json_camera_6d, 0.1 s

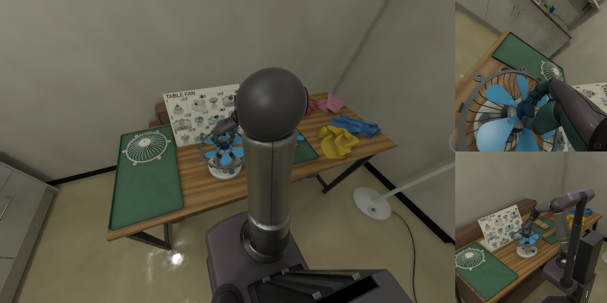R -15 -36 693, 0 62 79, -99 9 -7, 29, tips 15 26 124, 24 69 125, 6 71 126, -10 40 64, -21 39 58. Base. Camera 707, 0 -62 -79
{"arm": {"position": [-0.015, -0.036, 0.693], "rotation": [0.118, 0.783, -0.611, -0.993, 0.091, -0.075], "gripper": 0.029, "thumb": [0.015, 0.026, 0.124], "index": [0.024, 0.069, 0.125], "middle": [0.006, 0.071, 0.126], "ring": [-0.010, 0.040, 0.064], "little": [-0.021, 0.039, 0.058]}, "base": [0.000, 0.000, 0.000]}

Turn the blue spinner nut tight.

{"arm": {"position": [-0.015, -0.034, 0.695], "rotation": [0.118, 0.783, -0.611, -0.993, 0.092, -0.074], "gripper": 0.014, "thumb": [0.018, 0.053, 0.114], "index": [0.022, 0.056, 0.122], "middle": [0.005, 0.057, 0.120], "ring": [-0.010, 0.040, 0.062], "little": [-0.020, 0.039, 0.055]}, "base": [0.000, 0.000, 0.000]}
